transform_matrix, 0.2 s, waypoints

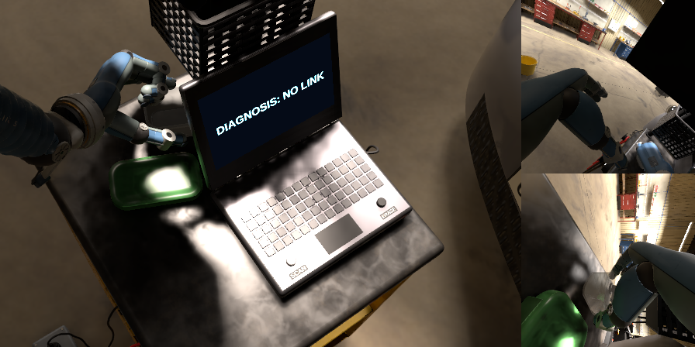R 865 -291 976, 56 -57 -60, 71 71 0, 69, tips 26 10 198, 26 140 200, 11 70 120, -19 65 107. L 629 80 1267, 54 -67 -51, -76 -65 6, 154, tips 26 17 196, 37 -167 199, 7 -168 200, -22 -169 194. Camera 377 -714 1988, 42 18 -89, 54 -84 8
right matrix: -0.428 0.706 0.564 0.865 0.423 0.708 -0.566 -0.291 -0.799 -0.004 -0.602 0.976; gripper: 0.069; thumb: 0.026 0.010 0.198; index: 0.026 0.140 0.200; middle: 0.011 0.070 0.120; ring: -0.019 0.065 0.107
left matrix: 0.373 -0.756 0.539 0.629 -0.353 -0.652 -0.670 0.080 0.858 0.059 -0.510 1.267; gripper: 0.154; thumb: 0.026 0.017 0.196; index: 0.037 -0.167 0.199; middle: 0.007 -0.168 0.200; ring: -0.022 -0.169 0.194

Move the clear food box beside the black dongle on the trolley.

right matrix: -0.421 0.716 0.556 0.865 0.432 0.698 -0.571 -0.291 -0.797 0.000 -0.603 0.976; gripper: 0.051; thumb: 0.027 0.022 0.198; index: 0.027 0.127 0.200; ring: -0.019 0.065 0.106
left matrix: 0.376 -0.762 0.528 0.630 -0.357 -0.645 -0.676 0.080 0.855 0.065 -0.514 1.267
